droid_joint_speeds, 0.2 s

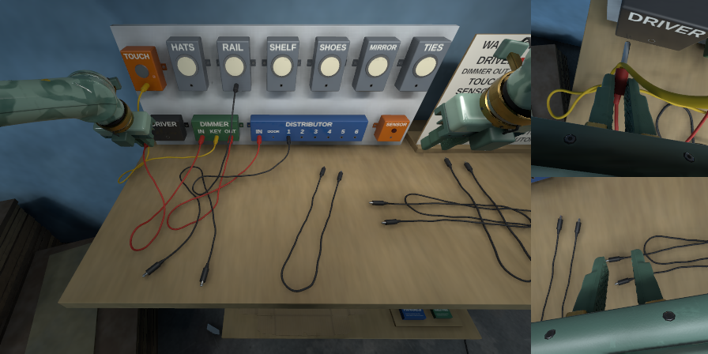R joints 127 68 -108 121 104 -86 80, 509 -312 207, 51 1 -86, 0 -100 -1, 26. L joints 111 43 -119 79 97 -56 58, 669 317 88, 51 1 -86, 0 -100 -1, 12. Torso joints 311. Base. Head 0 45. Camera 158 0 469, 71 0 -71, 0 -100 0

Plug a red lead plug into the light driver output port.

[0.00, 0.00, 0.00, 0.00, 0.00, 0.00, 0.00, 0.76, 0.00, 0.00, 0.00, 0.00, 0.00, 0.00, 0.00, 1.00, 0.000, 0.000, 0.000, 0.00, 0.00, 0.00]
